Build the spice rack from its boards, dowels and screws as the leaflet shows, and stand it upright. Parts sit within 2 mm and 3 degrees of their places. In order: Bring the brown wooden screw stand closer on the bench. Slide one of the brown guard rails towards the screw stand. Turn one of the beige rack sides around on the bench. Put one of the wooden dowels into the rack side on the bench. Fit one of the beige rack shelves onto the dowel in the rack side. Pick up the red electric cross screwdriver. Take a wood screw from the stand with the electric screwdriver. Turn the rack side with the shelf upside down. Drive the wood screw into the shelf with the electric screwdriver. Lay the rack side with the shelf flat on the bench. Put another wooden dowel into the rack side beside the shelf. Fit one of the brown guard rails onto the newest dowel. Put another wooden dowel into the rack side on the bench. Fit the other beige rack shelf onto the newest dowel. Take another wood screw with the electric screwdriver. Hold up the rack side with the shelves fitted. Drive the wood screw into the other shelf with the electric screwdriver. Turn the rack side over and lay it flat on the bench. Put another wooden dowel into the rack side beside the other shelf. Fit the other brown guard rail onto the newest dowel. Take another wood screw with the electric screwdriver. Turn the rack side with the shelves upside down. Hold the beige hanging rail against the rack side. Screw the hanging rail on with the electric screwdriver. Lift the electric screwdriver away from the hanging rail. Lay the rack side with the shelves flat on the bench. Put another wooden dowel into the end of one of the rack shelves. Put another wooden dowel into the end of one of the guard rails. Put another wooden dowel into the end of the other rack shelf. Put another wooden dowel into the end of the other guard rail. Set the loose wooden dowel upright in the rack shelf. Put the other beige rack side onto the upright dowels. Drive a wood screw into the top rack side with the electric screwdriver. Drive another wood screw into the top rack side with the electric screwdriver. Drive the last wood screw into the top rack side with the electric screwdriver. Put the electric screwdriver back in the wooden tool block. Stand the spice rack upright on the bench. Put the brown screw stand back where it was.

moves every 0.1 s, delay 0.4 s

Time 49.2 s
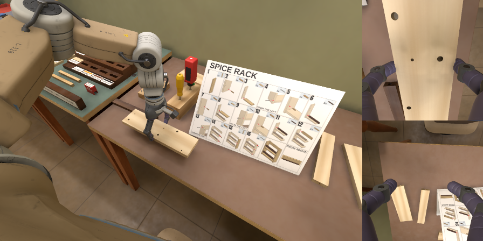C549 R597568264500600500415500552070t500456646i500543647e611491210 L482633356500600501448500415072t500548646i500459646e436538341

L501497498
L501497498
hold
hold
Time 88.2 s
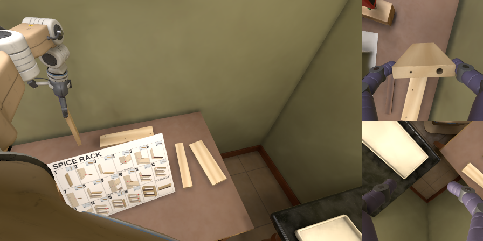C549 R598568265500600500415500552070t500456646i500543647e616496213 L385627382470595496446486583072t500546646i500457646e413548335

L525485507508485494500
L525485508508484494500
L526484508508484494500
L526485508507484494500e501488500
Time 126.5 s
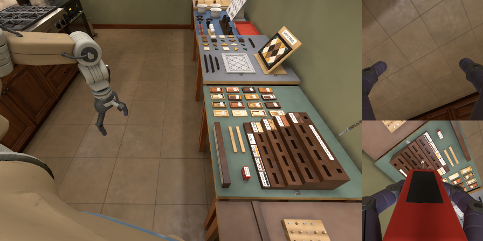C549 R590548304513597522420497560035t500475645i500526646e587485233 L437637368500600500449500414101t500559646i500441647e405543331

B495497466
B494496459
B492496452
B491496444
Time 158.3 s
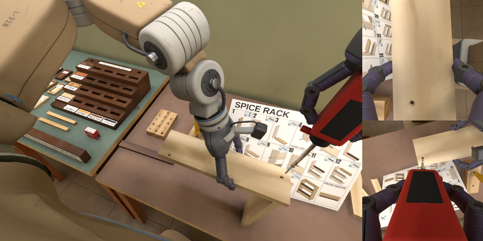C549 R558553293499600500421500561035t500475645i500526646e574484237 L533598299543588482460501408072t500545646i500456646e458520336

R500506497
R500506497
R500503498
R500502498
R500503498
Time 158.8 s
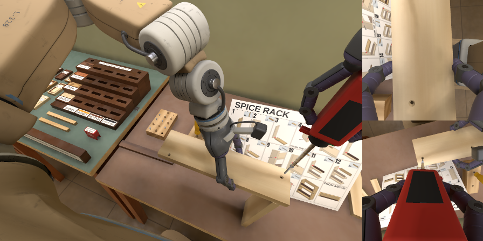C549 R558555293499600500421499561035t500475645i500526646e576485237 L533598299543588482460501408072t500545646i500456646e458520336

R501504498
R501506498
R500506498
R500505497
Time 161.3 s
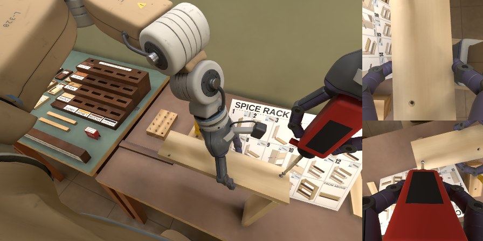C549 R558563293499600500421499561035t500475645i500526646e581488240 L533599299543589482461500408072t500545645i500456646e458520336

hold
R498503498
hold
hold
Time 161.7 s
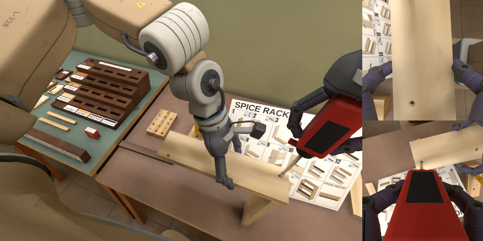C549 R557563293497600501421497562035t500474645i500525646e582489240 L533599299542589482460500408072t500545645i500456646e458520336

hold
hold
hold
hold
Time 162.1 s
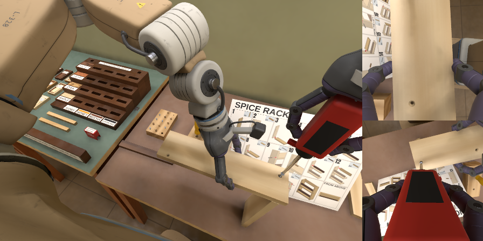C549 R557563293497600500421498561035t500474645i500525646e581489240 L533599299542589482460500408072t500545645i500456646e458520336

R498502499
R497502499501500504500
hold
R498501499
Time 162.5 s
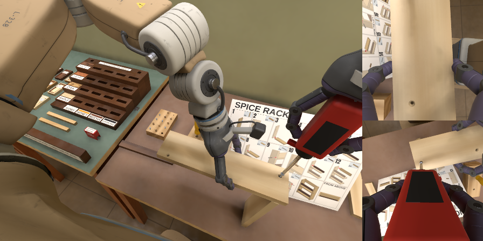C549 R557563293497600500421498561035t500474645i500525646e581489240 L533599299542589482460500408072t500545645i500456646e458520336

hold
hold
hold
hold
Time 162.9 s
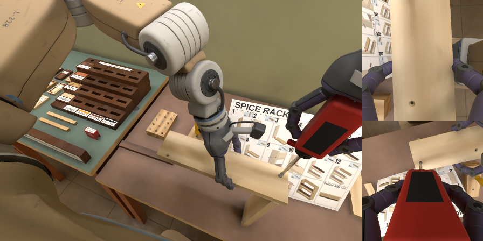C549 R557563293497600501421497561035t500473645i500524646e582489240 L533599299542589482460500408072t500545645i500456646e458520336

hold
R497502499501500504500
R496502499502500505500
hold
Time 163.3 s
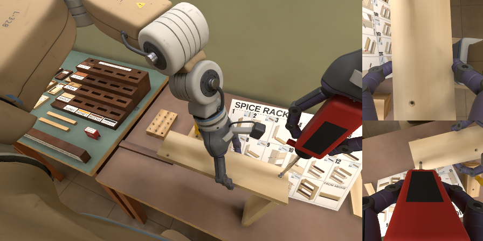C549 R557563293497600500421497561035t500473645i500524646e582489240 L533599299542589482460500408072t500545645i500456646e458520336

hold
hold
R497502500
hold
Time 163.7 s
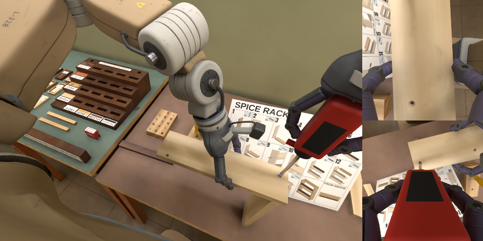C549 R556563293496600501421496562035t500473645i500524646e583489240 L533599299542589482460500408072t500545645i500456646e458520336

hold
R498502499
hold
R498503499
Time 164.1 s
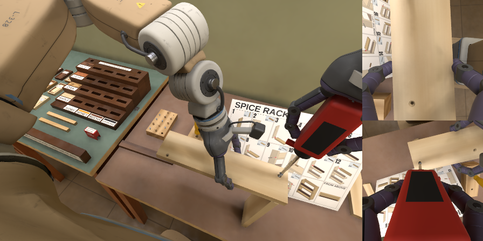C549 R556563293496600501421496562035t500473645i500524646e582489240 L533599299542589482460500408072t500545645i500456646e458520336

R497505499
R497508499
R498510499
R498512499
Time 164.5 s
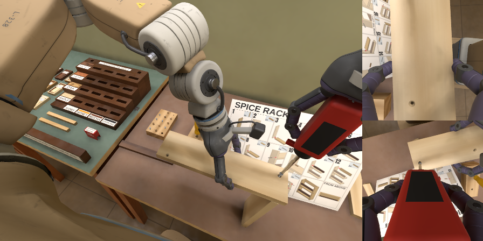C549 R556564293496600501421496562035t500473645i500524646e582489240 L533599299542589482460500408072t500545645i500456646e458520336

hold
hold
R498512499
hold
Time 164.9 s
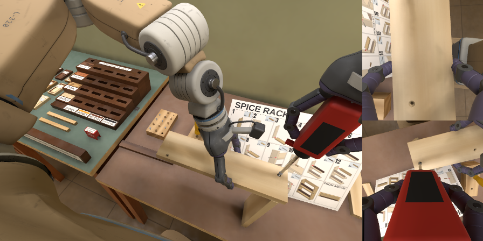C549 R556564293496600502421496561035t500473645i500523645e583489240 L533599299542589482461500408072t500544645i500455646e458520337

hold
hold
R498512498
hold
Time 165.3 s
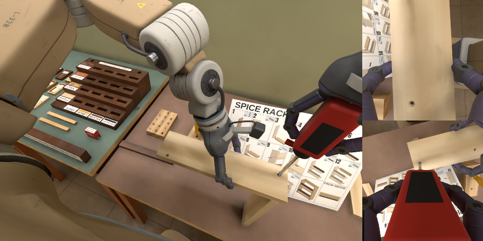C549 R556564294496600502421496561035t500472645i500523645e583490241 L533599299542589482461500408072t500544645i500455646e458520337

hold
hold
R498511499
hold
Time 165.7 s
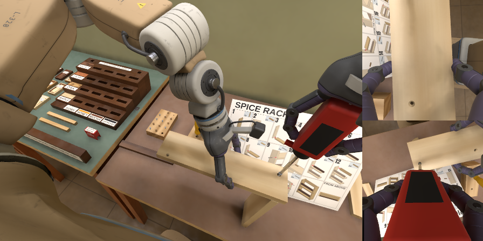C549 R556565294496600502421496561035t500473645i500523645e584490241 L533599299542589482461500408072t500544645i500455646e458520337

R498511498
R498511498
hold
R498511499
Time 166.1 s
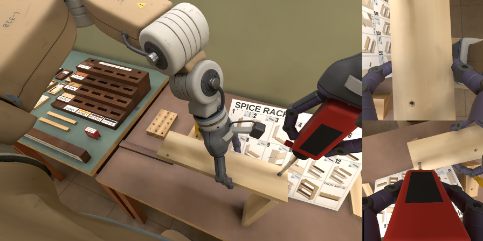C549 R556565294496600502421496561035t500472645i500523645e584490241 L533599299542589482461500408072t500544645i500455646e458520337

R498511499500501505500
hold
hold
hold
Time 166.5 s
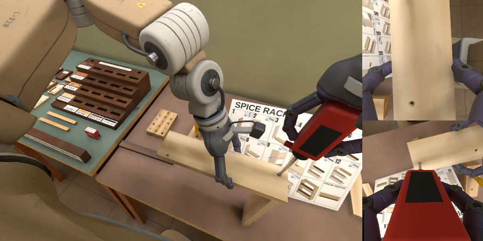C549 R556566294496600502421496561035t500472645i500523645e584490241 L533599299542589482461500408072t500544645i500455646e458520337

hold
hold
hold
hold
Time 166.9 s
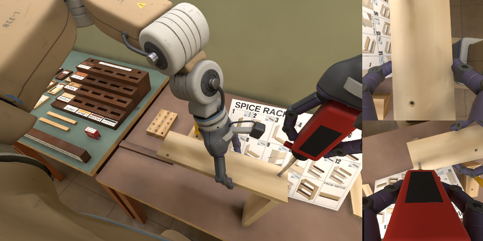C549 R556566294496600502421496561035t500472645i500523645e584490241 L533599299542589482460500408072t500544645i500455646e458520337

R498509499
R498509499
R498509499
R498510499
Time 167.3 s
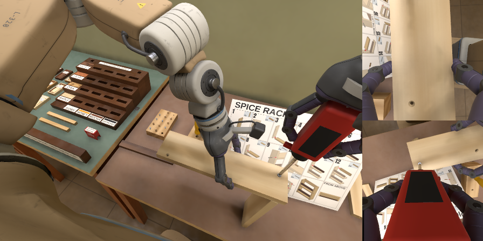C549 R556566294496600502421496561035t500472645i500523645e584490241 L533599299542589482460500408072t500544645i500455646e458520337

hold
hold
hold
hold
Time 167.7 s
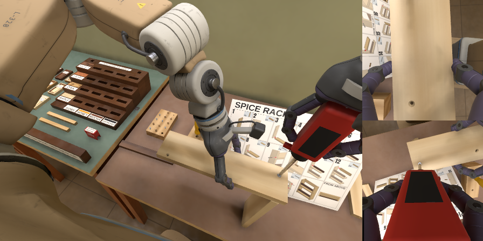C549 R556566294496600502421496561035t500472645i500523645e584491241 L533599299542589482460500408072t500544645i500455646e458520337

hold
hold
hold
hold
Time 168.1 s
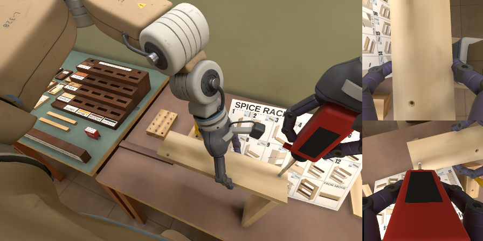C549 R556567293496600501421496561035t500472645i500523645e584491241 L533599299542589482460500408072t500544645i500455646e458520337

R498509499
hold
hold
hold
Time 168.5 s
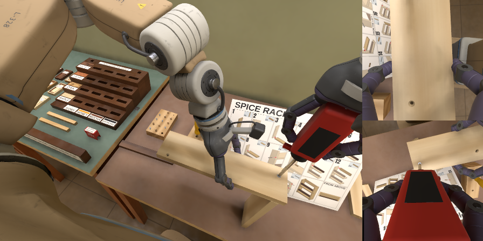C549 R556567293496600501421496561035t500472645i500523645e584491241 L533599299542589481460500408072t500544645i500455646e458520337

R497509499
R498510499
R498511499
hold
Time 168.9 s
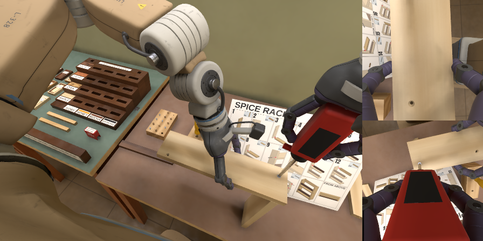C549 R556567293496600501421496561035t500472645i500523645e584491241 L533599299542589482460500408072t500544645i500455646e458520337

hold
R500511498500502503500
R501510498500502502500
R502510497499502502500
R503509497499502501500
R504507497499502500500
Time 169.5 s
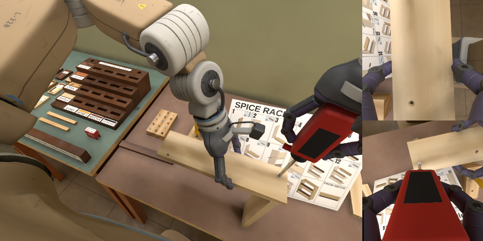C549 R556567293496600501420496560035t500472645i500523645e584491242 L533599299542589482460500408072t500544645i500455646e458520337

R504503496499502499500
R503494496
R502485497
R501479498
